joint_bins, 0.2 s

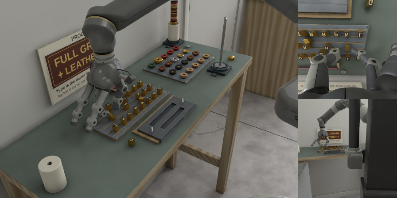R joints -33 50 24 72 -41 73 -65, 520 494 58, 0 0 -100, -23 97 0, 20, tips 0 -23 176, 30 124 157, 0 21 178, -30 125 157. Torso joints 803. Base. Camera -170 885 631, 64 -51 -57, -64 -77 -3

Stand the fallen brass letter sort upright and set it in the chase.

128 131 128 130 128 123 130 34 128 128 128 128 128 128 128 128 128 128 128 128 128 128 128 128
